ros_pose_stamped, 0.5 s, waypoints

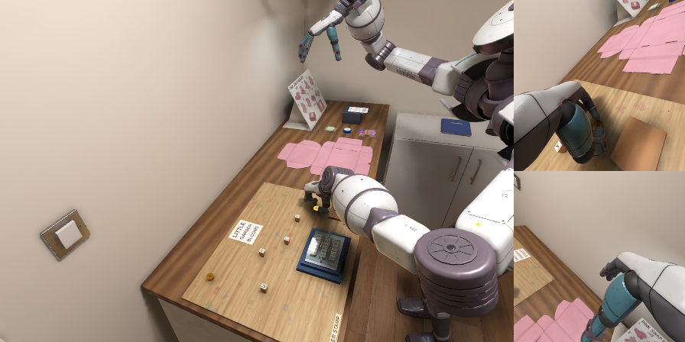R 620 -311 1375, 0 0 -100, 100 0 0, 119, tips 21 -14 152, 30 130 154, 6 130 155. L 616 59 877, 0 0 -100, -67 74 0, 7, tips 24 -37 133, 27 -76 135, 8 -54 91. Base. Camera 642 915 1644, 19 -81 -56, -98 -18 -8
right_pose: {position: {x: 0.6198, y: -0.3109, z: 1.3750}, orientation: {x: 0.707, y: 0.707, z: 0.001, w: 0.001}}
right_gripper: {position: 0.1190}
right_thumb: {thumb_x: 0.0213, thumb_y: -0.0136, thumb_z: 0.1519}
right_index: {index_x: 0.0300, index_y: 0.1296, index_z: 0.1536}
right_middle: {middle_x: 0.0057, middle_y: 0.1302, middle_z: 0.1545}
left_pose: {position: {x: 0.6160, y: 0.0586, z: 0.8774}, orientation: {x: 0.358, y: -0.934, z: -0.001, w: 0.001}}
left_gripper: {position: 0.0074}
left_thumb: {thumb_x: 0.0241, thumb_y: -0.0368, thumb_z: 0.1330}
left_index: {index_x: 0.0265, index_y: -0.0756, index_z: 0.1348}
left_middle: {middle_x: 0.0084, middle_y: -0.0536, middle_z: 0.0905}
base: {forward: 0.0000, left: 0.0000, turn_left: 0.000}

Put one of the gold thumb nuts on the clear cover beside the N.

right_pose: {position: {x: 0.6197, y: -0.3109, z: 1.3752}, orientation: {x: 0.707, y: 0.707, z: 0.001, w: 0.001}}
left_pose: {position: {x: 0.6122, y: 0.0712, z: 0.9358}, orientation: {x: 0.378, y: -0.926, z: -0.001, w: 0.000}}
left_gripper: {position: 0.0000}
left_thumb: {thumb_x: 0.0251, thumb_y: -0.0424, thumb_z: 0.1312}
left_index: {index_x: 0.0277, index_y: -0.0697, index_z: 0.1330}
left_middle: {middle_x: 0.0084, middle_y: -0.0536, middle_z: 0.0830}
base: {forward: -0.0001, left: 0.0001, turn_left: 0.000}
